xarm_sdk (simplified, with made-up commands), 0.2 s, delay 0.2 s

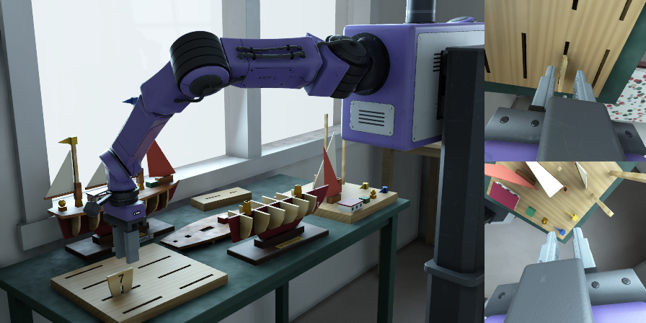R 524 -368 281, 0 0 -100, 81 -58 0, 24. L 400 552 107, 0 0 -100, -100 -8 0, 30. Base. Camera -639 1109 598, 74 -63 -24, -66 -75 -2
right.set_servo_cartesian([523.5, -367.6, 281.5, 179.9, 0.0, 54.3])
right.set_gripper_position(220)
left.set_servo_cartesian([399.9, 552.2, 107.0, -179.9, -0.1, -85.7])
left.set_gripper_position(267)
base.move(0.0, 0.0, 0.0)

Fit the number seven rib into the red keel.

right.set_servo_cartesian([523.7, -367.5, 281.4, 180.0, 0.0, 54.3])
left.set_servo_cartesian([401.1, 552.1, 83.1, -179.9, -0.1, -85.7])
base.move(-0.1, 0.0, 0.0)
